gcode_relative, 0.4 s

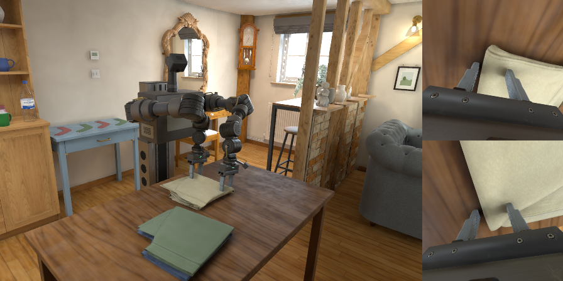R 338 -80 18, 5 -15 -99, 4 -99 15, 53. L 544 -76 18, 0 -16 -99, 4 -99 16, 52. Base. Camera 1327 -1039 612, -65 71 -28, 73 68 3

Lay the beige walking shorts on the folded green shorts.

T1 G91 G1 X-0.1 Y-2.6 Z-0.3 A-1.3 B0.0 C0.2 S43.5
T2 G91 G1 X-0.2 Y-3.3 Z0.6 A-0.5 B-0.2 C0.1 S43.5
